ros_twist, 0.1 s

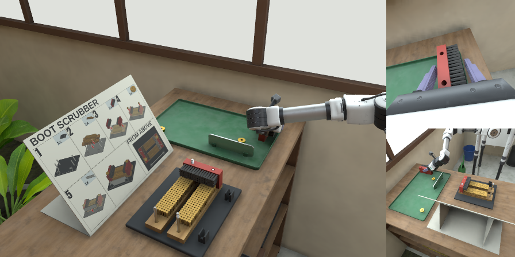R 745 -412 48, 9 -82 -57, -99 -11 -1, 66. Base. Camera 373 601 729, 48 -68 -55, -82 -57 -2

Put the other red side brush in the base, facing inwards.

twist: {linear: {x: 0.005, y: -0.006, z: -0.007}, angular: {x: 0.01, y: 0.02, z: -0.02}}
gripper: {position: 0.066}
cmd_vel: {linear: {x: 0.000, y: 0.000}, angular: {z: 0.00}}
